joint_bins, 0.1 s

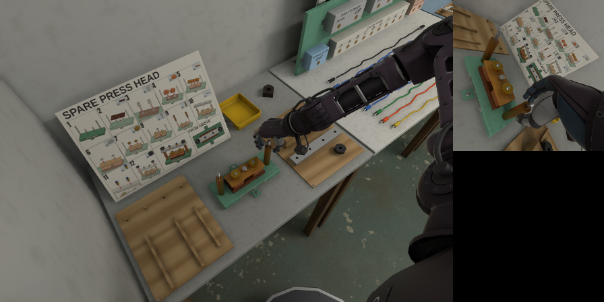R joints 24 91 -67 113 18 -24 72, 375 -391 99, 4 -3 -100, 100 2 4, 29, tips 12 19 105, 20 60 106, 6 60 106, -8 33 56, -18 33 50. Torso joints 759. Base. Camera 245 63 741, 30 -50 -81, -90 -44 -6

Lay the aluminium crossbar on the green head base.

129 140 136 137 149 127 116 114 128 128 128 128 128 128 128 128 128 128 128 128 128 128 128 128 128 128 128
